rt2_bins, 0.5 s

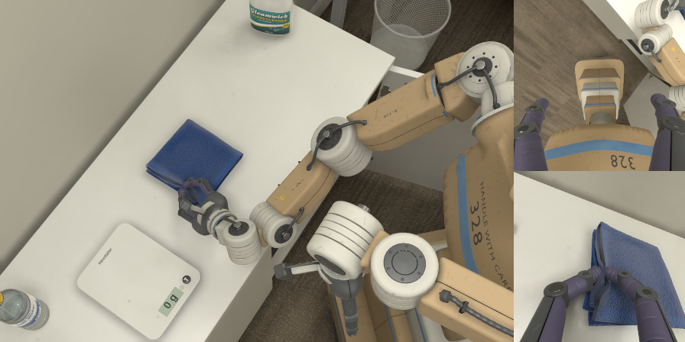R 595 -324 763, 44 -73 -53, -68 -65 33, 0, tips 0 -4 146, 0 12 148. L 362 -8 1111, -7 0 -100, 0 -100 0, 126, tips 0 75 146, 0 -74 147. Camera 490 146 1996, -5 -37 -93, -98 20 -3

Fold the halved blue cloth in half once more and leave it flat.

0 128 128 128 128 128 128 163 128 83 145 128 180 154 128 128 128 128 128 128 0 128 128 128 128 128 128
